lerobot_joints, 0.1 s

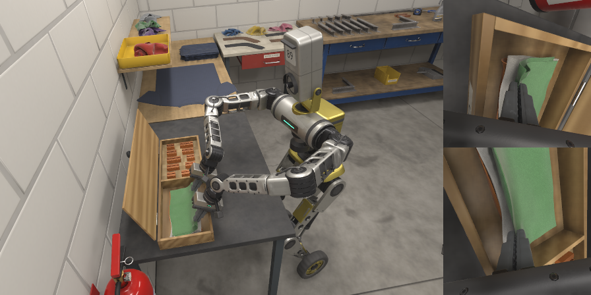R joints 93 15 -103 86 63 -79 3, 557 -52 870, 48 -15 -87, 83 -25 50, 2. L joints 102 27 -117 83 -98 47 -44, 606 109 871, 48 -15 -86, 83 -25 50, 2. Torso joints 341. Base. Camera 781 819 1793, -31 -72 -62, -90 43 -5
{"right_j1.pos": 93.2, "right_j2.pos": 15.1, "right_j3.pos": -102.6, "right_j4.pos": 86.0, "right_j5.pos": 63.4, "right_j6.pos": -78.6, "right_j7.pos": 3.4, "right_grip.pos": 2, "left_j1.pos": 102.1, "left_j2.pos": 26.8, "left_j3.pos": -117.1, "left_j4.pos": 82.8, "left_j5.pos": -98.3, "left_j6.pos": 46.8, "left_j7.pos": -44.1, "left_grip.pos": 2, "t1.pos": 340.9, "forward.pos": 0.0, "left.pos": 0.0, "turn_left.pos": 0.0}

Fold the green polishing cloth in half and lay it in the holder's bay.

{"right_j1.pos": 93.2, "right_j2.pos": 15.1, "right_j3.pos": -102.6, "right_j4.pos": 86.0, "right_j5.pos": 63.3, "right_j6.pos": -78.6, "right_j7.pos": 3.4, "right_grip.pos": 15, "left_j1.pos": 102.1, "left_j2.pos": 26.8, "left_j3.pos": -117.1, "left_j4.pos": 82.8, "left_j5.pos": -98.2, "left_j6.pos": 46.8, "left_j7.pos": -44.1, "left_grip.pos": 15, "t1.pos": 340.9, "forward.pos": 0.0, "left.pos": 0.0, "turn_left.pos": 0.0}
